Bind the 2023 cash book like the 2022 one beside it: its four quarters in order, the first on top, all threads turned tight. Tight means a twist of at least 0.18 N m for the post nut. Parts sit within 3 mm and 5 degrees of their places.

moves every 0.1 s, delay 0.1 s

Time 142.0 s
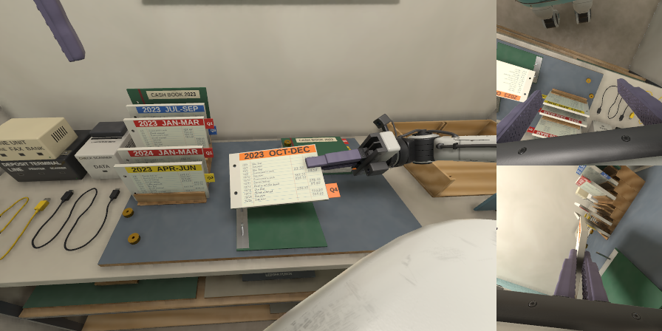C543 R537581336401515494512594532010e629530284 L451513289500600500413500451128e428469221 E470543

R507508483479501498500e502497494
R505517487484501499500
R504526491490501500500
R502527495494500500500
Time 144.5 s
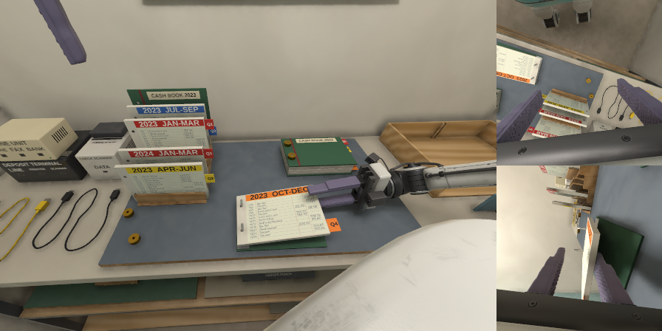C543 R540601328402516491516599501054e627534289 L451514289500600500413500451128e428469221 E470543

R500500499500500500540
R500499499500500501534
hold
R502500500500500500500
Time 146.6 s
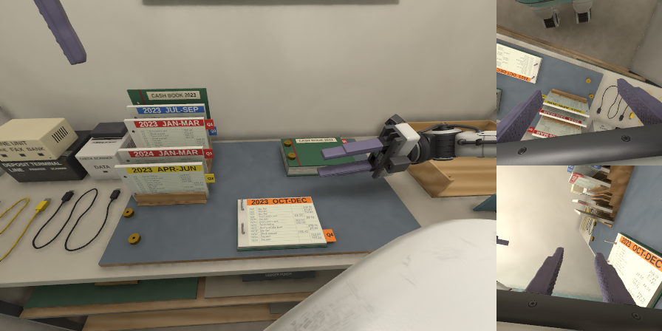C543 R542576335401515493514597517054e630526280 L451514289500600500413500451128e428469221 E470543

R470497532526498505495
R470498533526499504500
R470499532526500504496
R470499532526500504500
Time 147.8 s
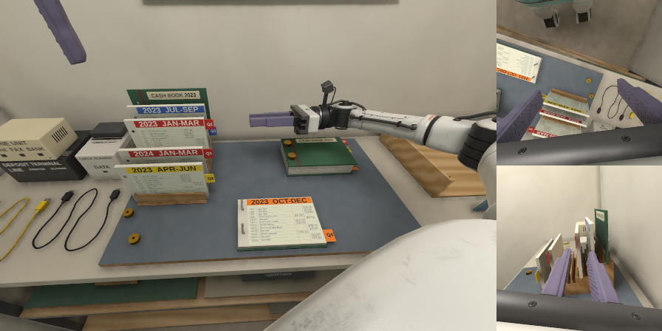C543 R501573377400502496496519598029e604552317 L451513289500600500413500451128e428469221 E470543

R460507512511500502500e469512515
R468507505506501501500
R478506501502501500497
R490504500500501500497
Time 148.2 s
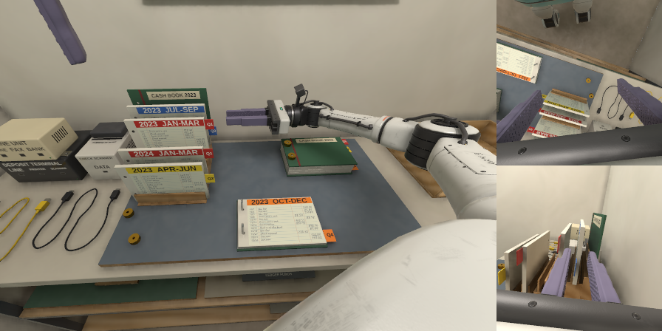C543 R484576383400500495495500600029e590557325 L451514289500600500413500451128e428469221 E470543

R498501500499500500497
hold
R500500500500500500500
hold
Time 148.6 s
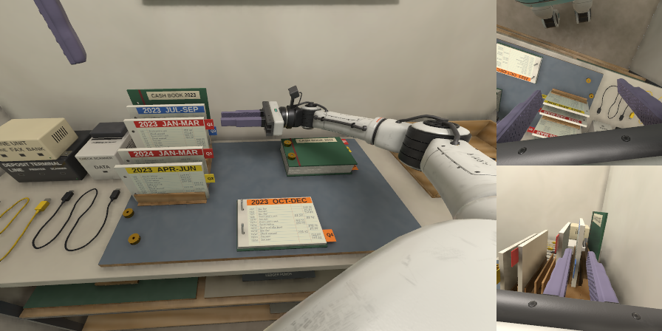C543 R482577383400500495495500600026e589558325 L451514289500600500413500451128e428469221 E470543

hold
hold
R492500499
R483500499
R477500499
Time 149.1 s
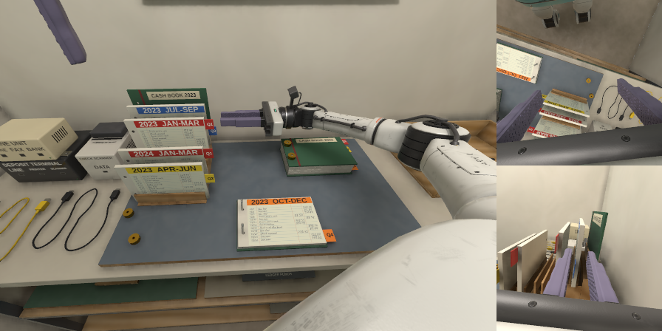C543 R480577383400500495495500600026e588558325 L451514289500600500413500451128e428469221 E470543

R475500499
R474499499
R476499499
R481500499
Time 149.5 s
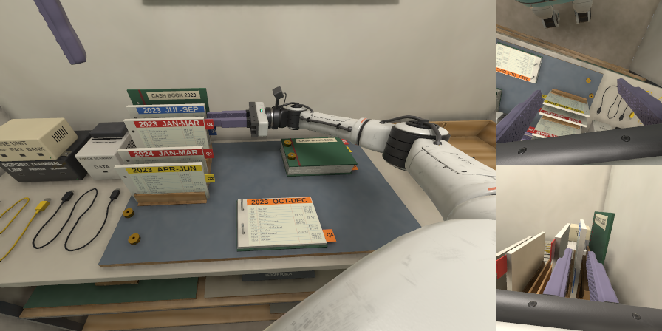C543 R470577383400500495495500600026e581560328 L451514289500600500413500451128e428469221 E470543

R486500499
R492500500
hold
hold
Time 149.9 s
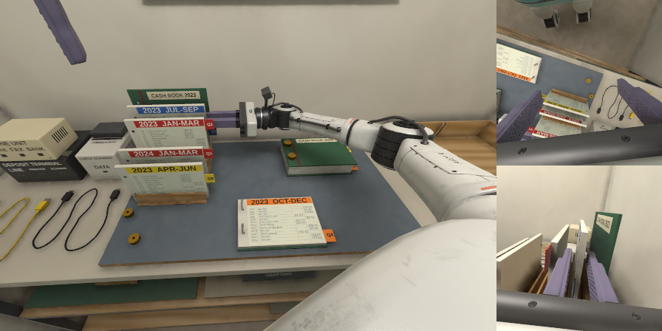C543 R463577382400500495495500600026e577561329 L451514289500600500413500451128e428469221 E470543

R500500500500500500474
hold
hold
hold
hold
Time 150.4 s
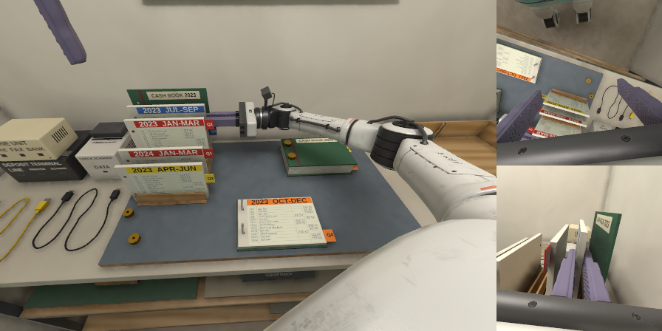C543 R463577382400500495495500600010e577561329 L451514289500600500413500451128e428469221 E470543

hold
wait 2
R507492500
R516483500
R527475501
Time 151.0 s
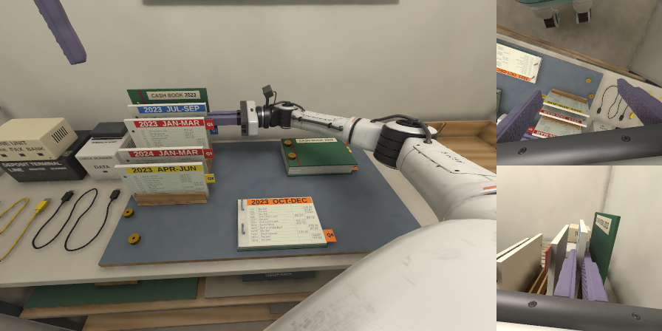C543 R465575382400501496496500600010e579560329 L451514289500600500413500451128e428469221 E470543

R535475501e526484494
R543482503
R549491503
R552497503
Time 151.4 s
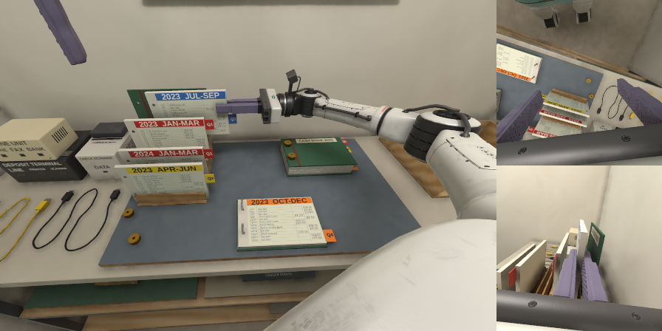C543 R482567383400501495495500600010e590554326 L451514289500600500413500451128e428469221 E470543

R552498502
R552499502
R552498502
R550499501498500500500
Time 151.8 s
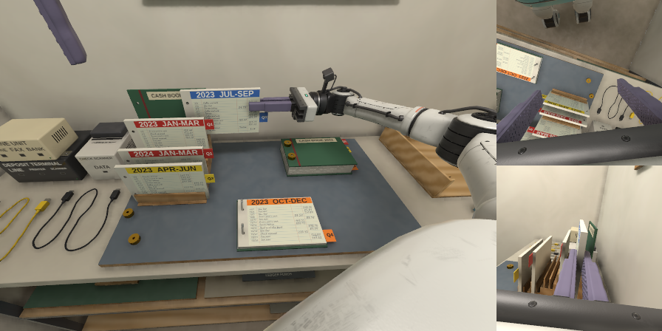C543 R505566384400500495495500600010e601552320 L451514289500600500413500451128e428469221 E470543

R546500497495501500500
R535503489490501500500
R523505481484501499500
R514507475480501498500
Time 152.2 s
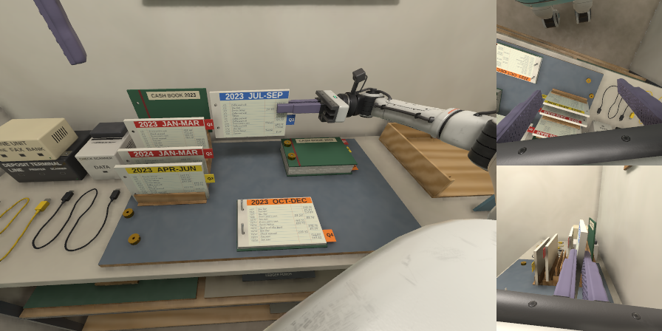C543 R523567381400501496497512599010e609549314 L451514289500600500413500451128e428469221 E470543

R510508471477502498500
R509509469475502498500
R509509469475501498500
R509509469476501498500
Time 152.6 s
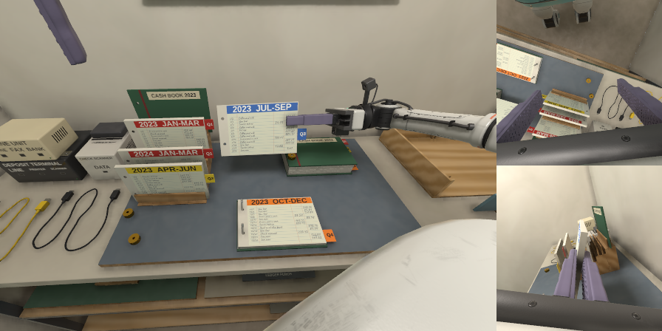C543 R528571368400505499501546589010e619543303 L451514289500600500413500451128e428469221 E470543

R509509470476502497500
R509509469476501497500e513487479
R510509469475501498500e511490480
R510508470475502498500
